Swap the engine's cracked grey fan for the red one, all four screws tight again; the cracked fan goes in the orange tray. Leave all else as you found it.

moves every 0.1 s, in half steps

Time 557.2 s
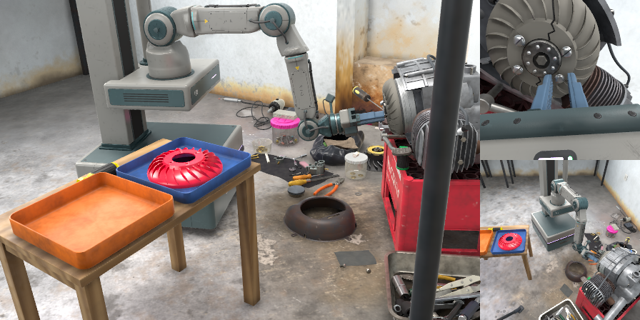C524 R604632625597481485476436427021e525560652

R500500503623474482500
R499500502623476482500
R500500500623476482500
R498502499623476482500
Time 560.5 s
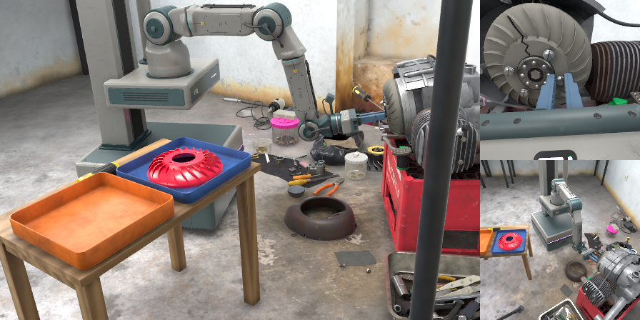C524 R604632625597481486484491402012e521559643

R500504500376522520500
R500504500376524520500
R500504500374524521500
R500504500377522521500
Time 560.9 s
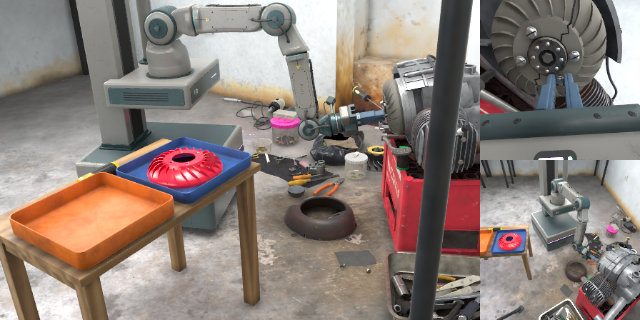C524 R604632625597481486477413456012e527561658

R498502499395520517500
R498502499419514513500
R500502497454508507500
R500500497482504504500
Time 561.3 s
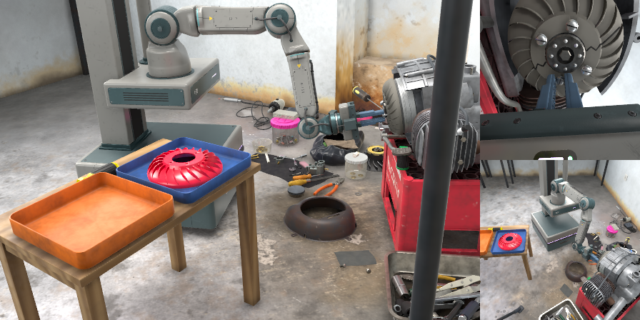C524 R604632626597481487483402513012e529564668

hold
hold
R498502499549492492510
R498502499598484485509
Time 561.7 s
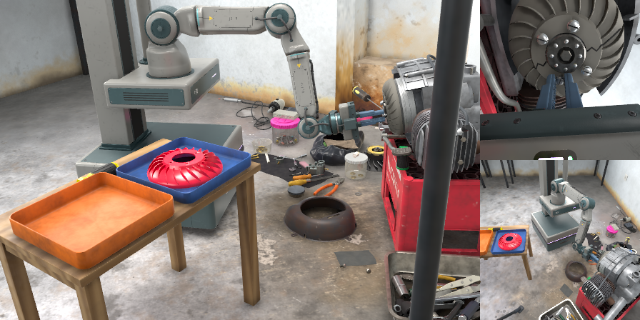C524 R604632626597482486482402505021e529563667

R497500500623478482500
R499498502624478480500
R500500500624476480500
R500500500624476480500
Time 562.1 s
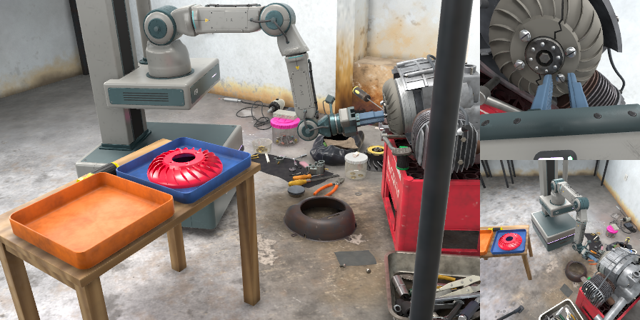C524 R604633625597481485476436427021e525560651

R500500500623476482500
R500500500623476482500
R500498500623476482500
R500500500623476482500
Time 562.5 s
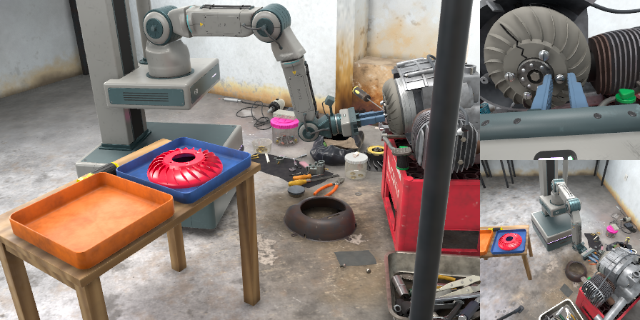C524 R604633625597481485489517402021e519560637

R500500500623476482500
R500502500623476482500
R500500500623476482500
R500500500623476482500
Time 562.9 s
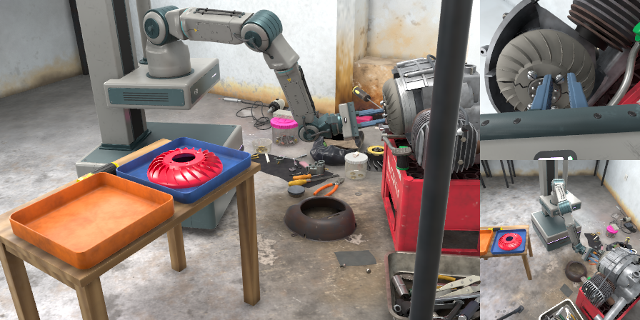C524 R604633625597482485509586450021e511563624

R500500500623476482500
R500500500623476482500
R501500498623476482500
R501500498620476482500
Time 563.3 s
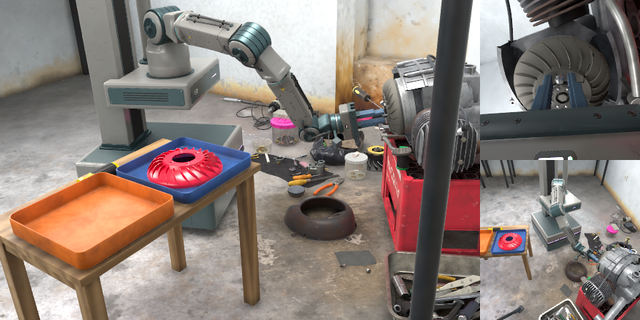C524 R604633625597482485522591534021e501570614

R501500498602480486500
R500498500578484487500
R500498500543492493500
R500500500518496496500
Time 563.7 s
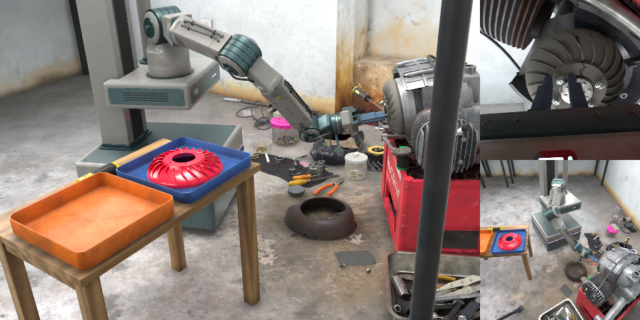C524 R604633624597481486522556579021e495576609

hold
R500500500500500500500
hold
hold
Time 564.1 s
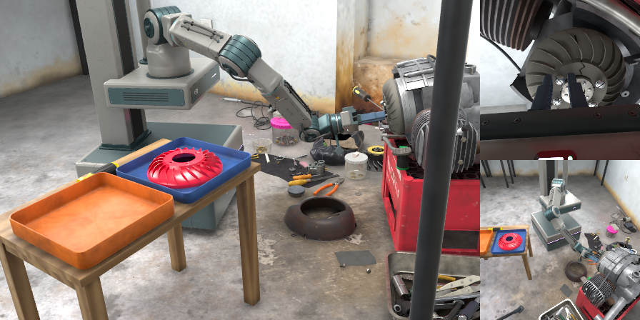C524 R604633624597481486522555580021e495576609

R500500500454508507488
R500500500411516514500
R500500500385522517500
R502500501382522518500
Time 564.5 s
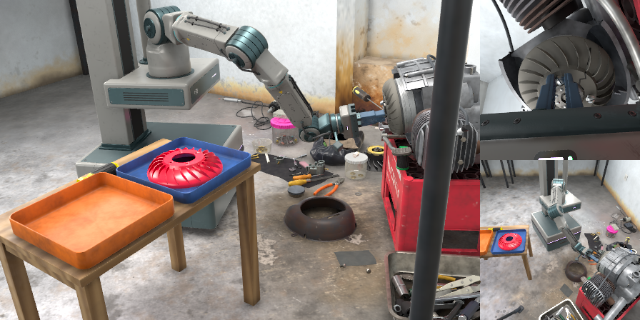C524 R604633624597482485522592533013e500571613

R502500501382522518496e550462546
R500500503382520518504
R500502503382520518500
R500502503384520519500
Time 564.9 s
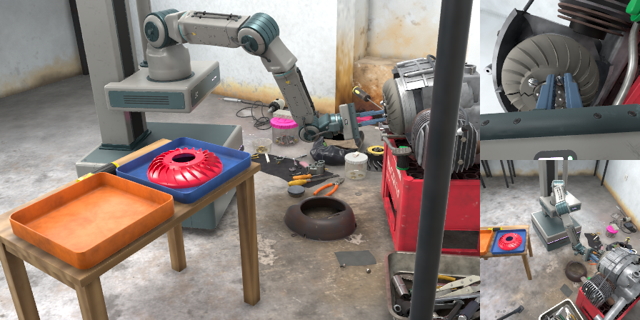C524 R604633624597481486510588453012e509564622

R500502503384522519500
R502502501384522519500
R502502501384520519500
R502502501383520520500
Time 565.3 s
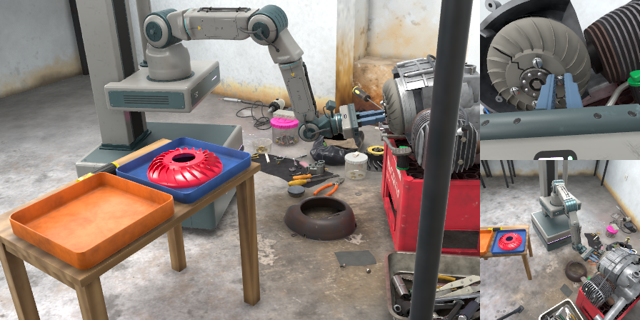C524 R604632625597481486491527404012e517560634

R502502501381520519500
R500504500382520518500
R500504500384520519500
R500502500384522519500
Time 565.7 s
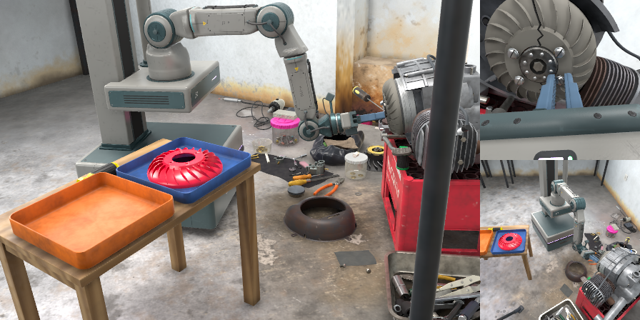C524 R604632625597482486478448417012e523559647

R500502500384522519500
R500502500382522518500
R500502500382520518500
R500502500387520518500
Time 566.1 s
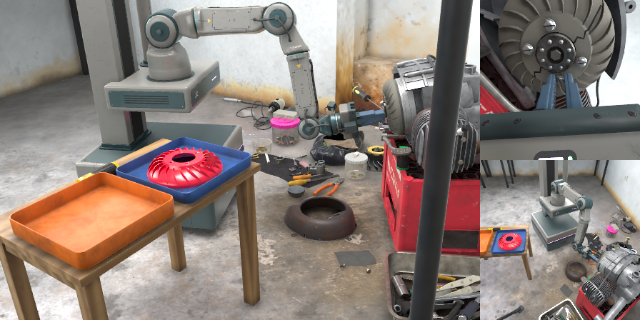C524 R604632625597481486479403485012e528562662

R500502500401518517500
R498500499422514513500
R498500499455508508500
R498500499483504502500
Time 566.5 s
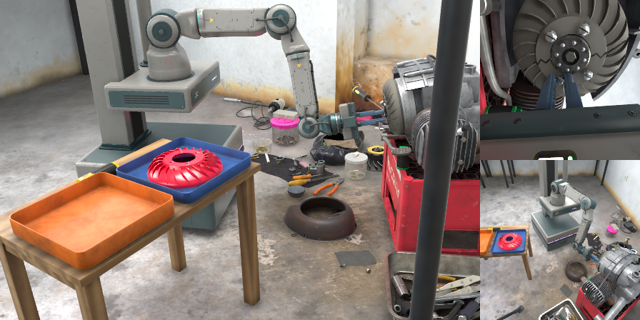C524 R604632626597482486487406531012e529565672

hold
hold
R498500499546492493510
R497502500591484487509
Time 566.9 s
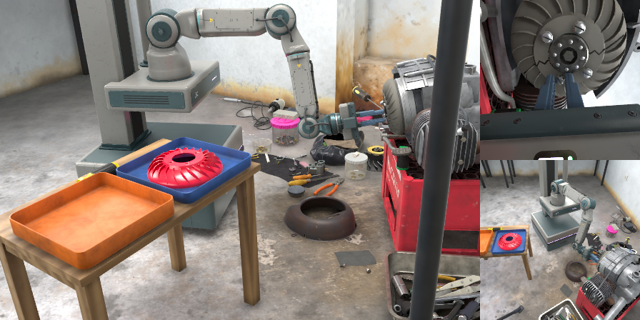C524 R604632625597482486483402513022e529565671

R497502500618480482500
R499500502618478482500
R500498500616478481500
R500500500616478481500
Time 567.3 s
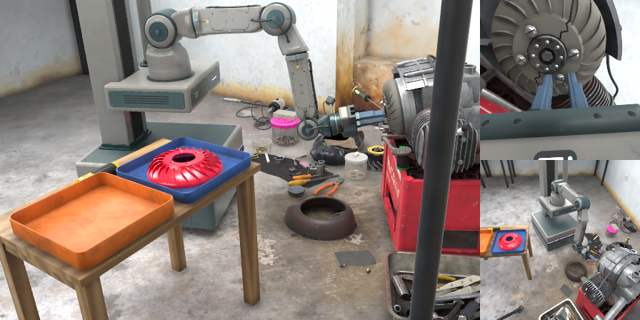C524 R604632625597482486477420445021e526560656

R502500501618478482500
R500498500618478482500
R500500500615478483500
R500502500615478483500
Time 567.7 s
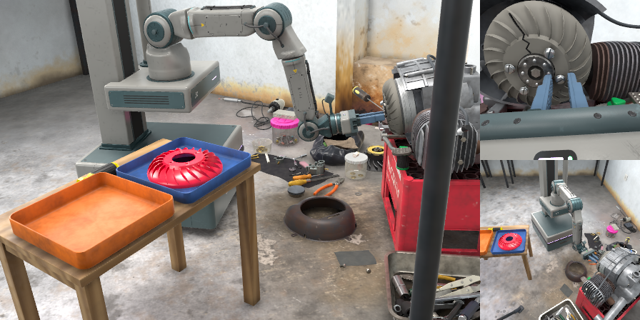C524 R604633625597482485485499401021e521559642

R500502500615478483500
R500498500618478482500
R500500500618478482500
R500498500616478481500
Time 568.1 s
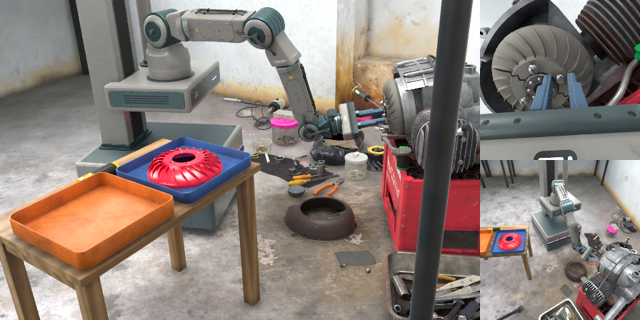C524 R604633625597482485503572431021e514561629

R500500500615478483500
R500500500615476483500
R500500500615476483500
R498500499615478483500
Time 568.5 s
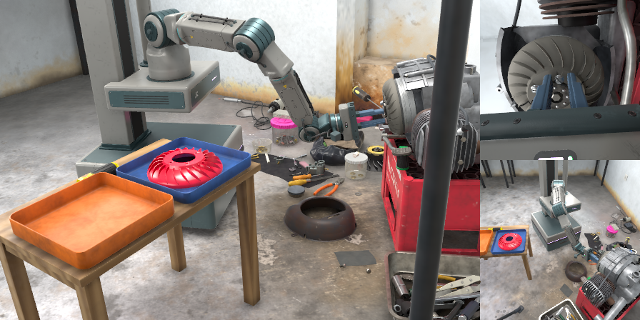C524 R604633625597482486519598505021e505567618

R501498498616478484500
R501500498615478483500
R501500498598482485500
R501500498577486489500
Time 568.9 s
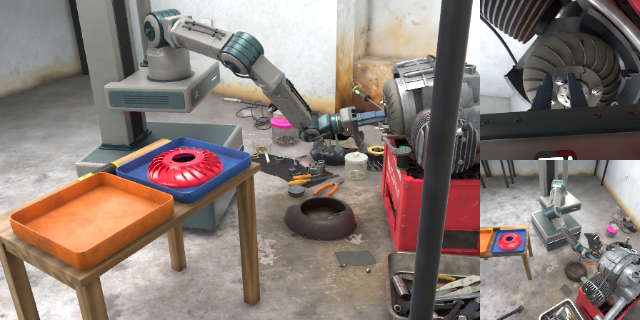C524 R604633624597482485523566571021e497574610

R500498500543490493500
R500500500518496496500
R500500500
hold
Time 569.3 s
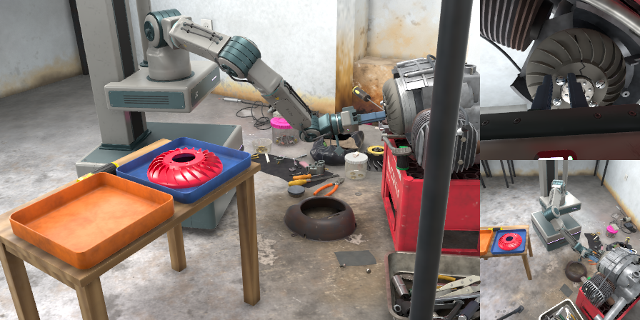C524 R604633624597482486522555581021e495577608

hold
R500500500454508507488
R500500500411516514500
R500500503385520517500
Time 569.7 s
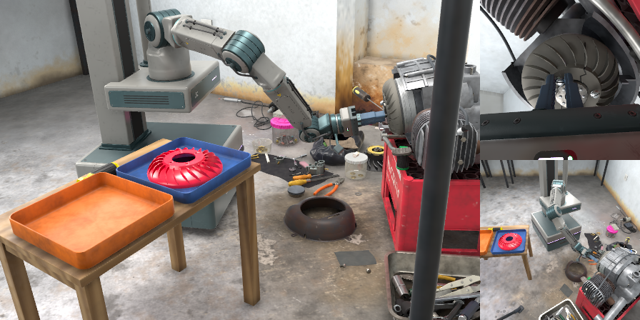C524 R604633624597482486523582552013e498573610

R500500503384520516500e548460542
R500500503384520516500
R502502504382522518495
R502502504384522519504
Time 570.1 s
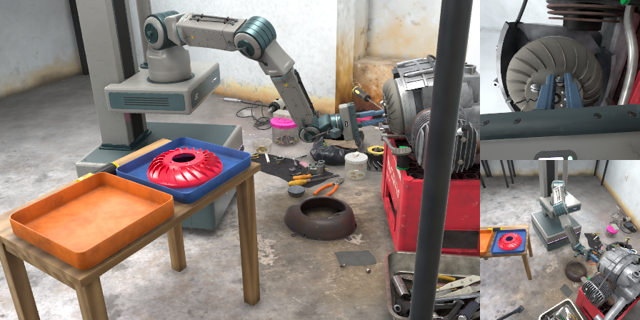C524 R604633624597481485514595473013e506566619

R502502504384520519500
R500504503384520519500
R500504503384520519500
R500504503384522519500
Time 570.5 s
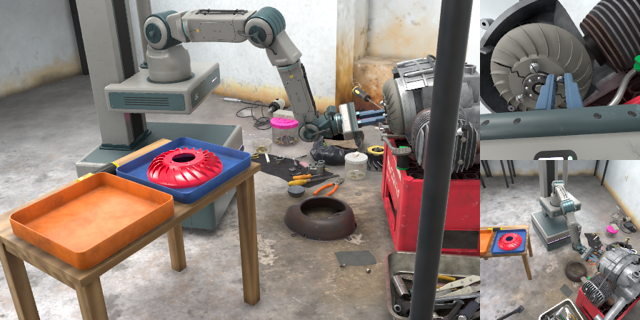C524 R604632625597481486496547412012e514561630

R500504503384522519500
R500504503384520519500
R500504503384520519500
R502504501384520519500
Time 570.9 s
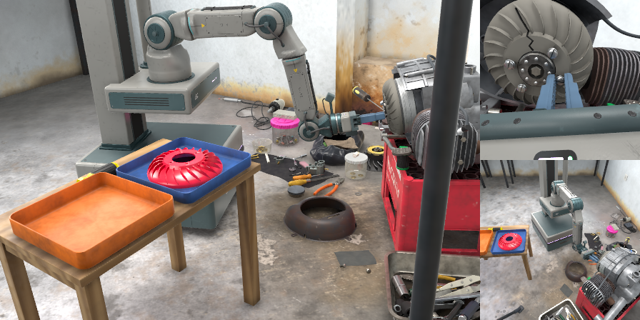C524 R604632625597481486480468407012e521559643

R500504500384522519500
R500502500384522519500
R500502500384522519500
R500502500384520519500
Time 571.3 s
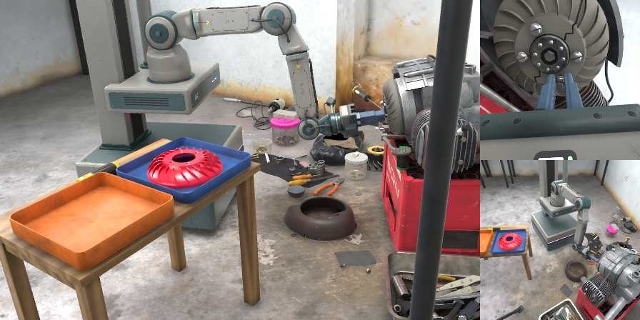C524 R604632625597482486478410462012e526560657

R500502500384522519500
R500500500385522517500
R500500500385522517500
R500500500385520517500
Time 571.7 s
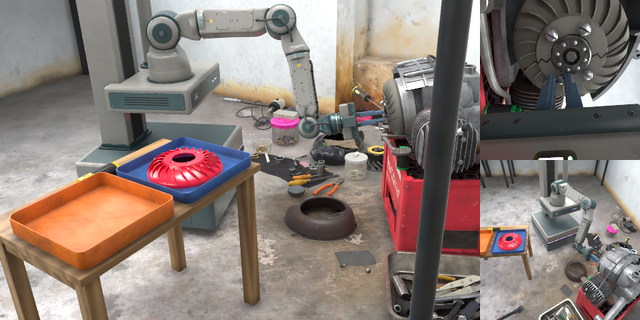C524 R604632625597482486489410542012e529565672

R498500499388520517500
R498500499402518515500
R497498500423516511500
R494500501455508506500
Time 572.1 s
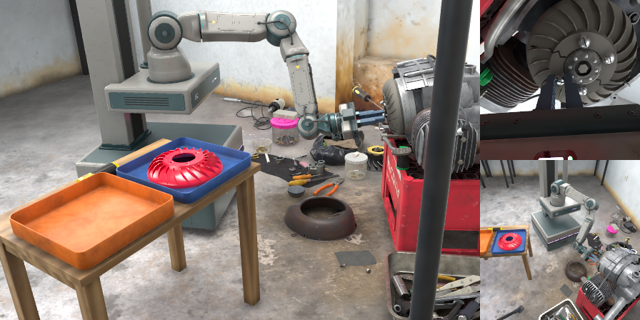C524 R604632626597482486503447585012e530572685

R493500502
R492500501497500500500
R492502501
R494502501
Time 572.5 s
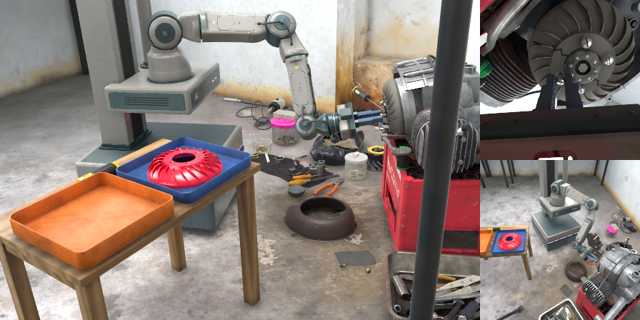C524 R602632626597482486504455589012e529573686

hold
hold
hold
R472504504504500501500
R441510505512502501500
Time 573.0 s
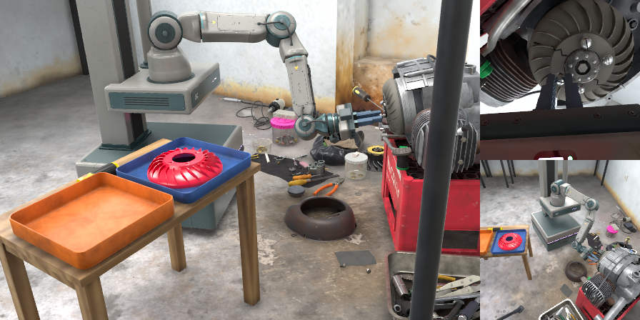C524 R601633626597482486504454588012e529573686

R408514494532504505500
R388514481554508509500
R372514466570512514500
R368518458579516516500
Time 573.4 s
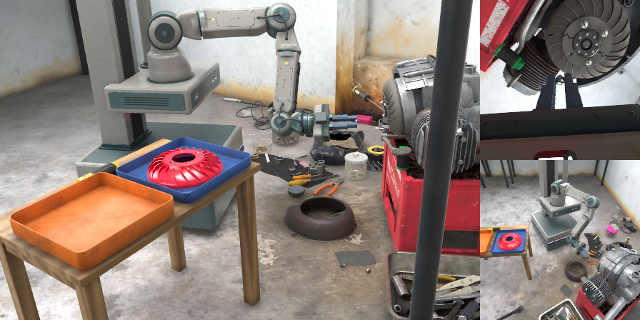C524 R583635624597492479510433574012e530565684

R365520449582522518500
R367520443582530518500e485418415
R368512435582540518500e472408405
R370504429581548517500
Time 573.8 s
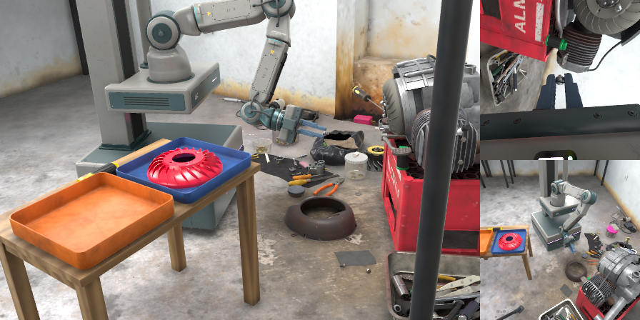C524 R557639613592519466529408525012e527549668

R373488422576558516500
R377472417570566514500
R384454415561574509500
R388444416553580503500
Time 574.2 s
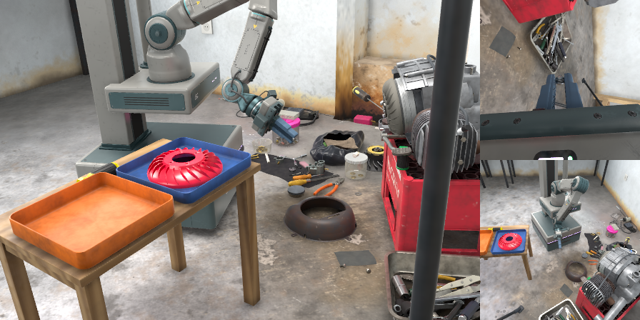C524 R529635595567552447533415458012e515524653

R394434418545584497500
R395426421540586491500
R395422426535586484500
R393424429533586480500
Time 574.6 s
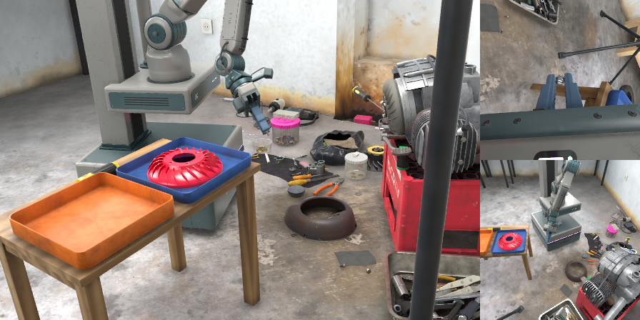C524 R511623581540565436500430429012e495500650

R389428434531584476500
R383434439529584472500
R378444448531582471500
R375456456532578469500
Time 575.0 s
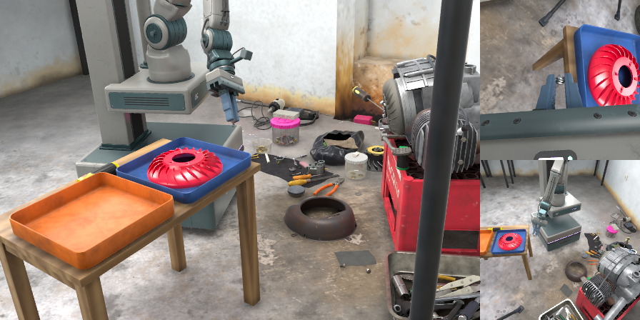C524 R486608567512576437440455434012e475487649

R380470462533568470500
R386482467532560475500
R385492472534556476500
R377498473538558477500e412504454
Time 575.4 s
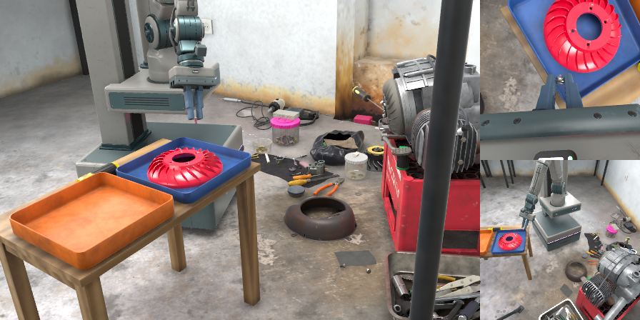C524 R462604559503588453410482460012e453483642

R368506471544558479500e429516445
R371512471546556483500e446530433
R372520469544552489500e459544422
R381528468541546493500e471556417
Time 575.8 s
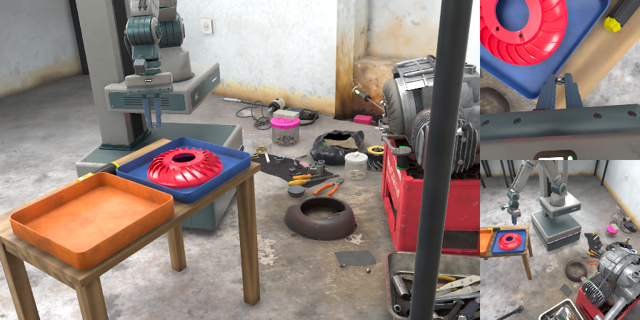C524 R436606553502598481400501496012e441488629

R404542474534538499500
R438556482524530501500
R469562491513520503500
R488558496
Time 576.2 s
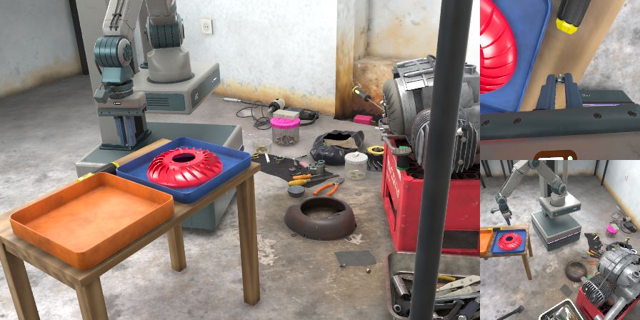C524 R422616549500600499402500518012e439500614

R496540499
R500520500500500500500
hold
hold
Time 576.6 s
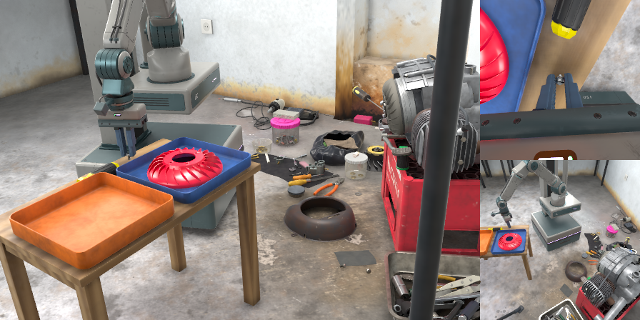C524 R421622549500600500402500519012e438503611

hold
R502502501
R500506500
R500510500
R500510500
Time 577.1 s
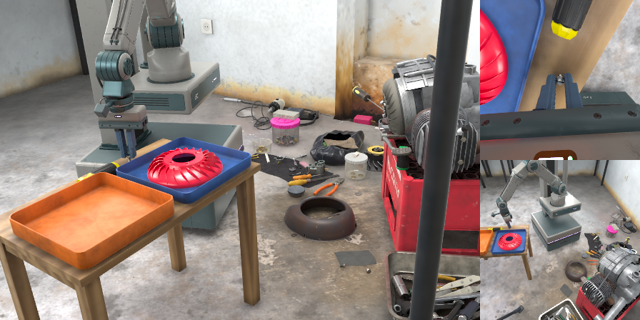C524 R421623549500600500402500519012e438503611

R502510501
R500510500
R500510500
R500500500
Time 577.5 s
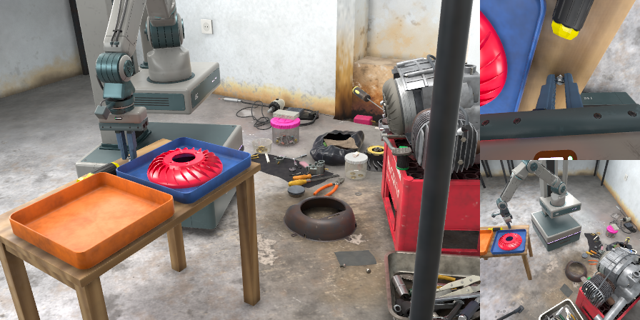C524 R421624549500600499402500519012e438504610

hold
hold
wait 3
R500500500500500500511
hold
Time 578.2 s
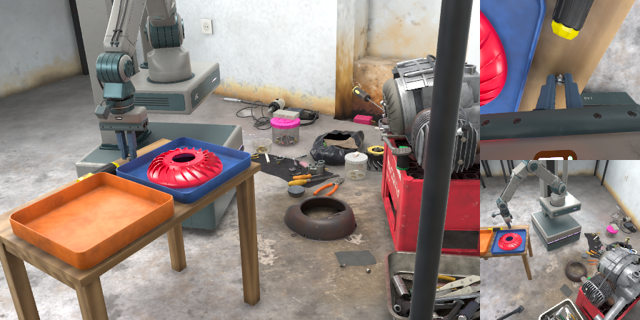C524 R421624549500600500402500519023e438504610

hold
hold
R500498500
R500492500
R499482502
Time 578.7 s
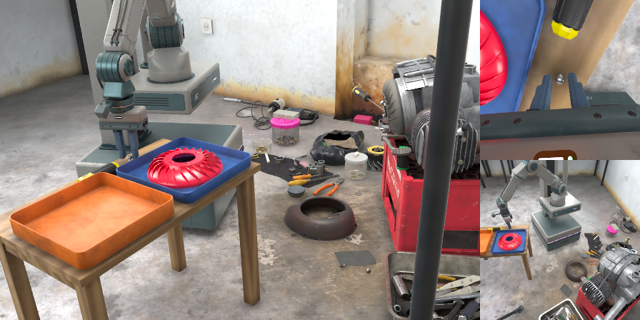C524 R421623549500600499402500519023e438503611

R499474502
R500468500
R501466498
R500468500
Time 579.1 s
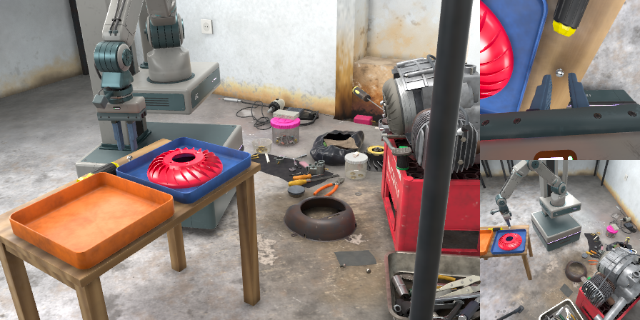C524 R421617549500600499402500519023e439501614

R500482500
hold
R500500500
hold
hold
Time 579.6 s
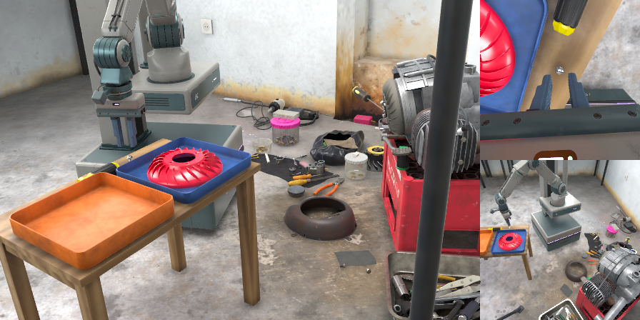C524 R421615549500600500402500519023e439499615

R500482500
R504456501498502499500
R528440509488508499500
R562444521477516497500
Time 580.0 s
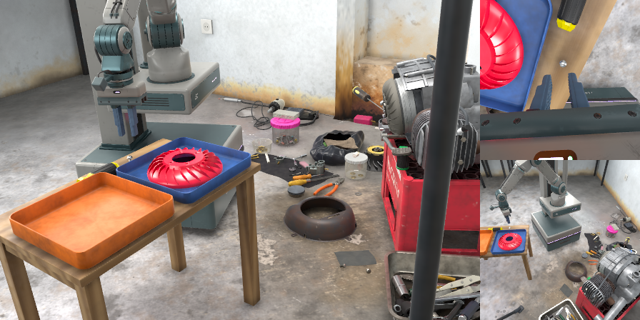C524 R423608549501600497402501521023e440495619

R597458532468520495500
R615472534464522495500
R627484533462522493500
R629488529462520491500
